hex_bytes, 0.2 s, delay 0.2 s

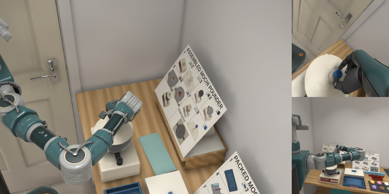R -101 1205 1037, -2 100 -1, -52 0 86, 18, tips 15 23 124, 15 69 125, 6 43 74, -10 40 66, -21 40 59. Base. Camera 1449, 2 71 70, 100 -3 0

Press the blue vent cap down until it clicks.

800800800800800800F1F7FF83F8008087C2800800800800800800800800800800800800800
